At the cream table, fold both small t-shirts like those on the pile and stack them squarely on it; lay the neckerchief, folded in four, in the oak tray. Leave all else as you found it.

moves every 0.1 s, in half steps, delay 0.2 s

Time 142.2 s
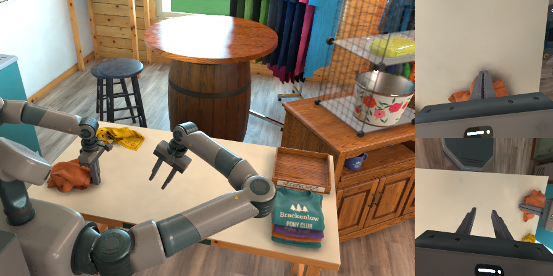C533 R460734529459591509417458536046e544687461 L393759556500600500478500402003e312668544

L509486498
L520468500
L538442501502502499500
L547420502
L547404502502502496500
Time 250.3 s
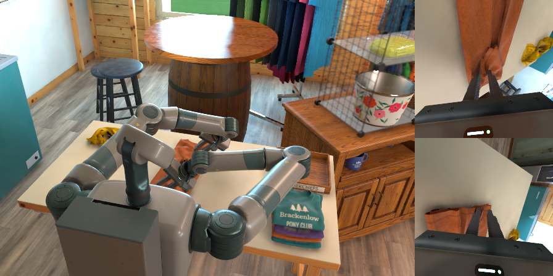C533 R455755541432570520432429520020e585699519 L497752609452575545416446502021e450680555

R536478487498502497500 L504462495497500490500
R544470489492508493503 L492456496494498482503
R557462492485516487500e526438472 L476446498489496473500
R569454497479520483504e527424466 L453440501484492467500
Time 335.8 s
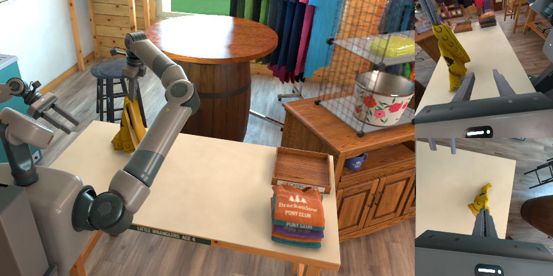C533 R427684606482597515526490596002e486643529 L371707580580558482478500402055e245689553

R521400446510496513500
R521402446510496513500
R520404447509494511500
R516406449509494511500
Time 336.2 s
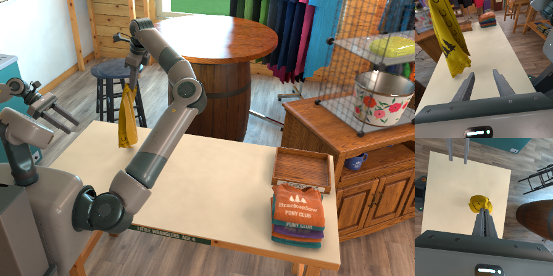C533 R430666598475595520524486596002e492637520 L371707580580558482478500402055e245688553

R515408451507496512500
R514410449507498515500
R514414446507498515500
R514416446507496515500e513480465
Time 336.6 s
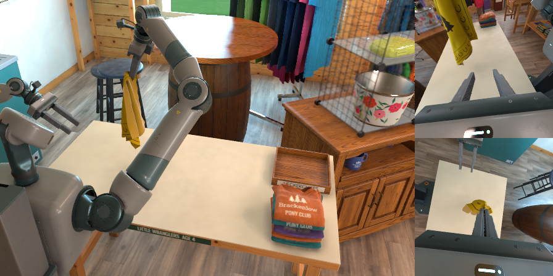C533 R433649589468591525522482596002e496633513 L371707580580558482478500402055e245689553

R512418447505496514500
R508430455504496512500
R506448465505498509500
R504470479
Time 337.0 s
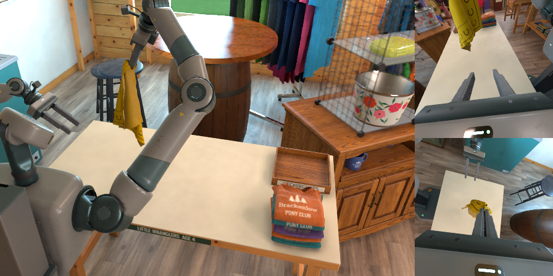C533 R435635580459587527522480596002e498630506 L371707580580558482478500402055e245688553

hold
hold
hold
hold
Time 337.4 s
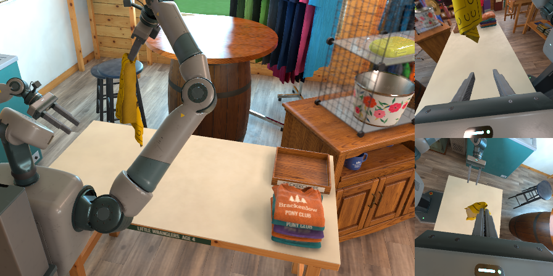C533 R436628576456585529522479595002e499628503 L371707580580558482478500402055e245688553

hold
hold
hold
hold
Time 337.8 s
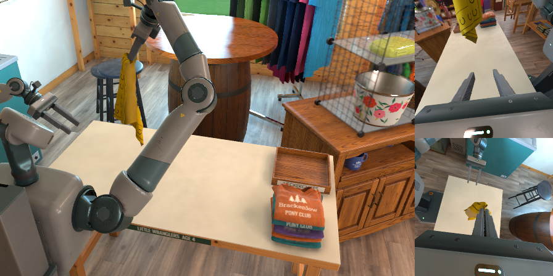C533 R436628576456585529522479595002e499628503 L371707580580558482478500402055e245688553

hold
hold
hold
hold
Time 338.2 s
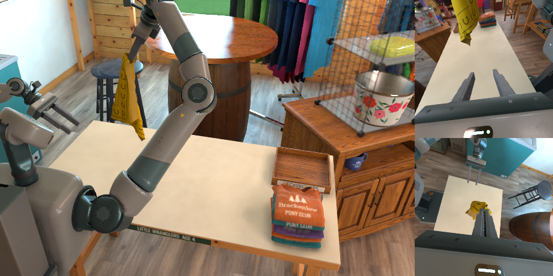C533 R436628576456585529522479595002e499628503 L371707580580558482478500402055e245688553

hold
hold
hold
hold
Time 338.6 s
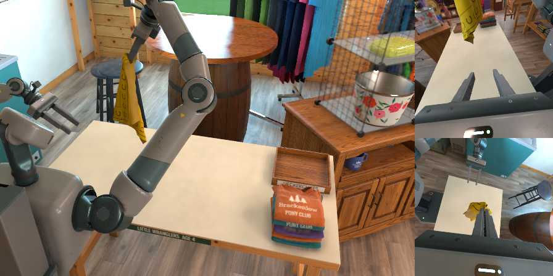C533 R436628576456585529522479595002e499628503 L371707580580558482478500402055e245688553

hold
hold
hold
hold
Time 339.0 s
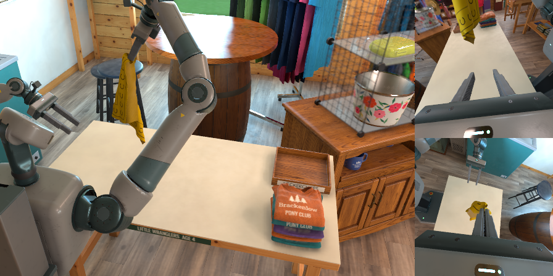C533 R436628576456585529522479595002e499628503 L371707580580558482478500402055e245688553

hold
hold
hold
hold
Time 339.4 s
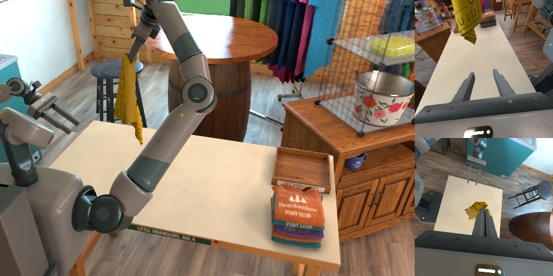C533 R436628576456585529522479595002e499628503 L371707580580558482478500402055e245688553

hold
hold
hold
hold
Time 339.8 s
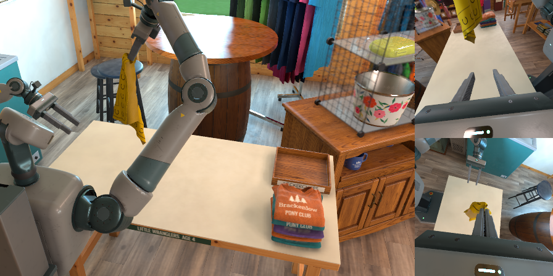C533 R436628576456585529522479595002e499628503 L371707580580558482478500402055e245688553

hold
hold
hold
hold
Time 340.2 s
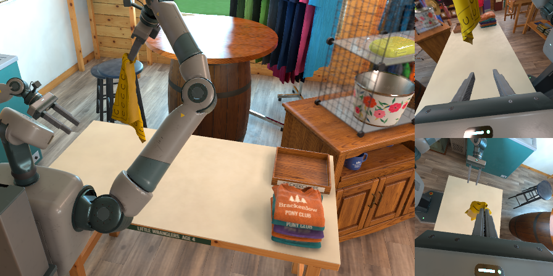C533 R436628576456585529522479595002e499628503 L371707580580558482478500402055e245688553

hold
hold
hold
hold
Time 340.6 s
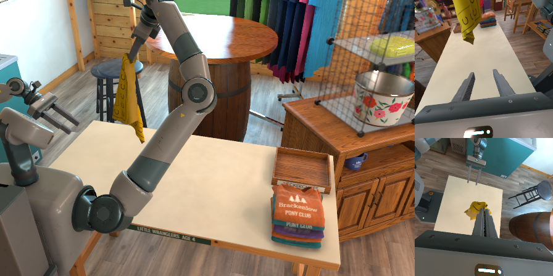C533 R436628576456585529522479595002e499628503 L371707580580558482478500402055e245688553

hold
hold
hold
hold
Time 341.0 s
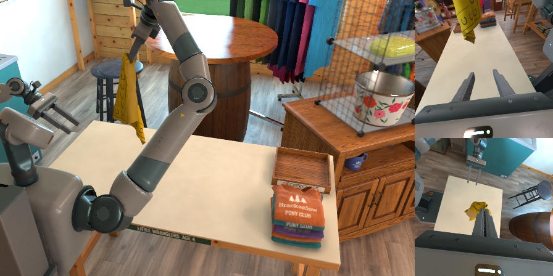C533 R436628576456585529522479595002e499628503 L371707580580558482478500402055e245688553

hold
hold
hold
hold
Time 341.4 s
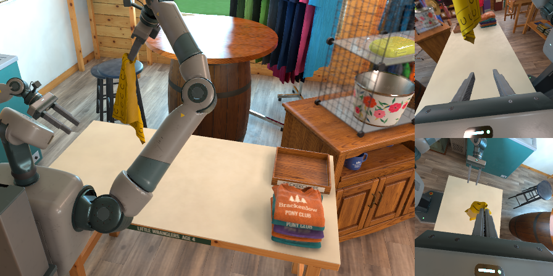C533 R436628576456585529522479595002e499628503 L371707580580558482478500402055e245688553

hold
hold
hold
hold
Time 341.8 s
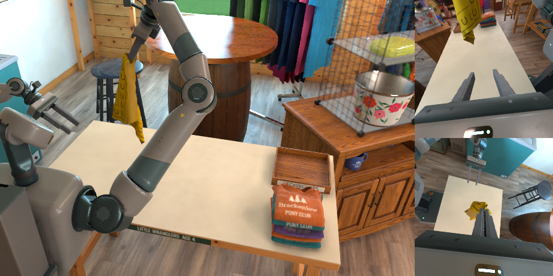C533 R436628576456585529522479595002e499628503 L371707580580558482478500402055e245688553

hold
hold
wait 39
R502500496500506500500 L503498498500500497500
R502502496500512500500 L506500498499498496500
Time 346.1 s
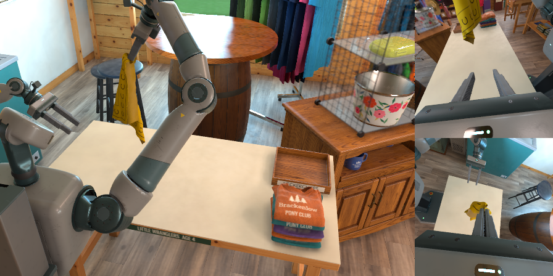C533 R436628576456585529522479595002e499628503 L371707580580558482478500402055e245688553

R500506497500522500500 L509500498499496493500
R502508499500528500500 L512498496499494493500
R502508499500532500500 L512498496499492493500
R503508498500532500500 L512500496499492493500
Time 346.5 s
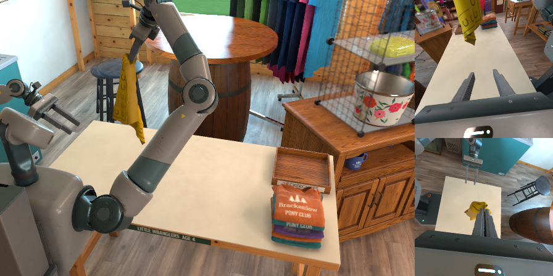C533 R436629576458585532530480593002e500628502 L372707580582555483479500402055e244689553

R503510498499534498500 L513500497500492490500
R502510499499534498500 L513500497500492490500
R502510499499534498500 L513500497500492490500
R500510497500534500500 L513500497498492491500
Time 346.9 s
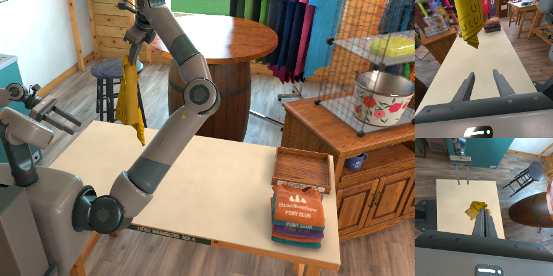C533 R437631576466585539548480585002e501627498 L374707580585551487484501401055e243691552

R503510498500534500500e494484479 L515500496498492491500
R503510498500534500500 L515500496498492491500
R502510499500534500500 L515500496500492490500
R500510497499534498500 L514500495500492490500
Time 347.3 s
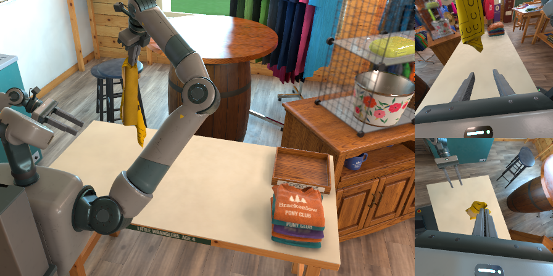C533 R437633576475586545565480574002e501624495 L377708580588546491489501401055e242692551

R500510497497532500500 L513498497498492491500
R502510499497532500500 L515498496498492491500
R502510499500534500500 L515500496499492493500
R502512499500534500500 L515500496501492492500
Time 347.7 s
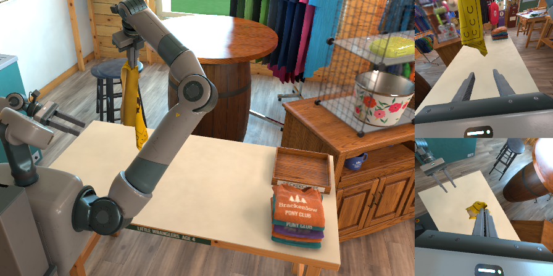C533 R437635576485586548578481559002e498621492 L379708579591541495494500400055e241694550

R502510499500534500500 L515500496500492490500
R502510499500534500500 L515500496500492490500
R502510499500534500500 L516502498500492490500
R502512499500534500500e472478496 L515500496501492489500
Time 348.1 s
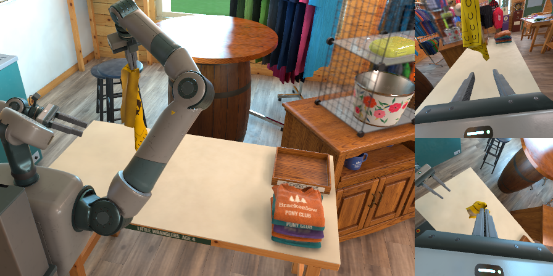C533 R437637577495587550589481542002e495618491 L381708579593536499499500400055e240695549

R502512499498534501500e470478498 L515498496501490489500
R502510499498534501500 L516498495501490489500
R500510497498532501500 L516500495501490489500
R503512498498532501500 L516500495501492489500
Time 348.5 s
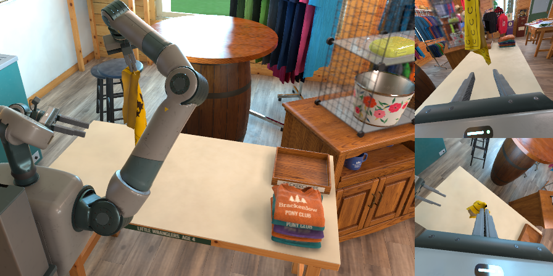C533 R437639577505587549596482523002e491614490 L384709579595530504504500400055e240696549

R503512498498534501500 L515500496503492490500
R502512499499534498500 L516500498503492490500
R502510499499534498500 L516500498503490490500
R502512499500534500500 L518500494501492489500
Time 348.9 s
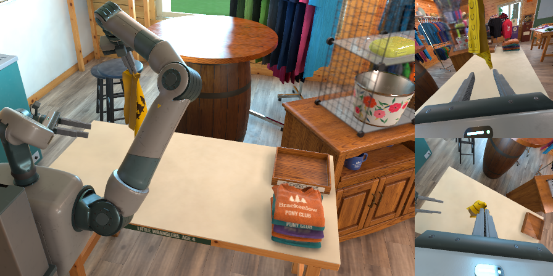C533 R437642577514588546598483503002e486611490 L386709579597524510510501400055e240695549

R502512499498532501500 L517500489500494490500
R502512499498530501500 L517500489500494490500e506540511
R502510499498530501500e479496512 L515500493501492492500e509566511
R502510499500530500500e465490510 L516500495501490489500
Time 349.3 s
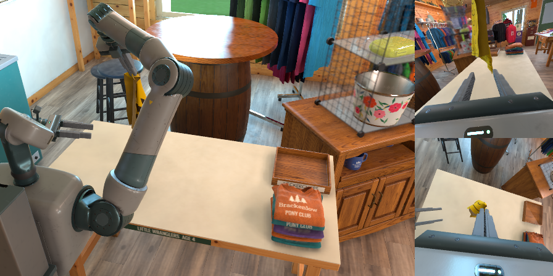C533 R437644577523588542597482484002e480609491 L389709578597518514514501401055e241691550

R503510498500528500500e466490509 L514498499501492489500
R502508499500524500500 L512498499501492492500
R500504497500516500500 L507496499
L505498496500498497500
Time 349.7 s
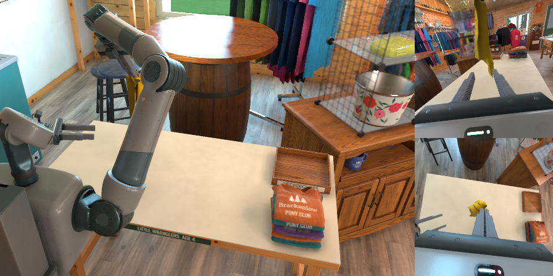C533 R437646578530588536593483467002e474607493 L392710578598512519519500402055e242705551

R503500498500504500500
R503498498
hold
R502498496 L502498499
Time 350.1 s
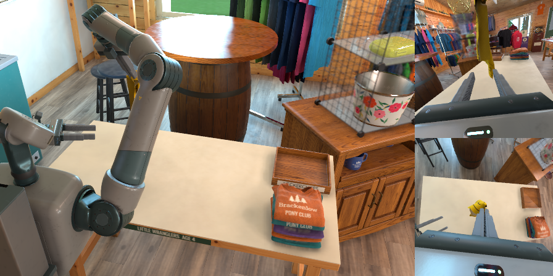C533 R437647578531588535591483462002e472606493 L392709578597510520520500402055e243710552

hold
hold
hold
hold
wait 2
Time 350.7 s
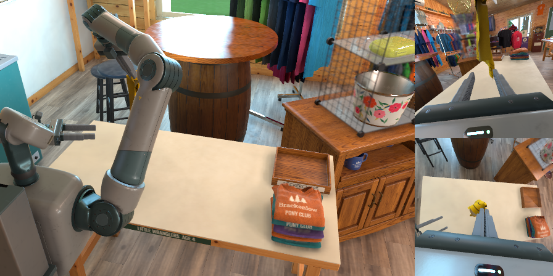C533 R437647578532588534591483462002e472606493 L392709578597510520520500402055e243710552

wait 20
L511496501500498500497
L523494507500498497494
L541494514502498496500
L553494517502498496496
L560494519502496496500
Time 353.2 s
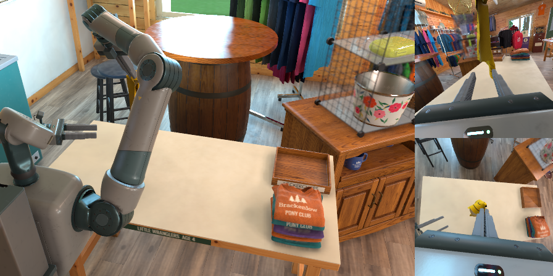C533 R437647578532588534591483462002e472606493 L394709579597509521521500402049e245711553

L562492521501496494497
L561492523501496494500e565542541
L561490523502496493496e568538539
L561492523502496493500
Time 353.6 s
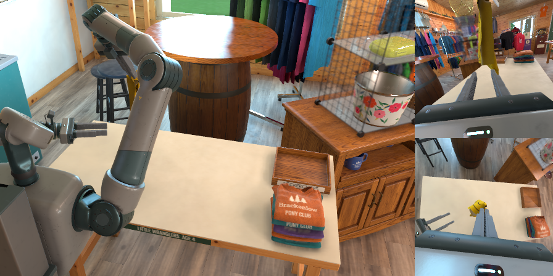C533 R437647578532588534591483462002e472606493 L405708583597506522522500403042e255719560

L562492521502496493496
L560492522501496494500
L559492520502496496500e574548524
L549492518502496496500
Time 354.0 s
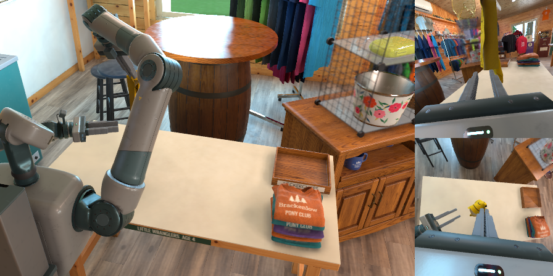C533 R437647578532588534591483462002e472606493 L415707587597503524524500403034e267726567

L538494513
L522496508500498497500
L511498501499500498497
L503498498500500500497
